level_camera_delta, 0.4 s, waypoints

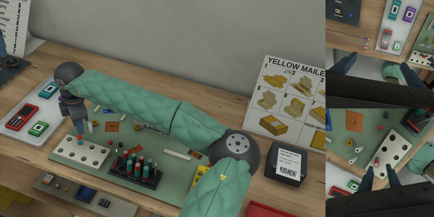R -223 768 698, 0 100 0, 46 0 -89, 32. L -516 578 842, 0 100 0, 94 0 -33, 110. Camera 1689, 5 69 72, 100 -7 0

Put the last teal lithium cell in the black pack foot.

R490519506501498500500 L500500500500500500500
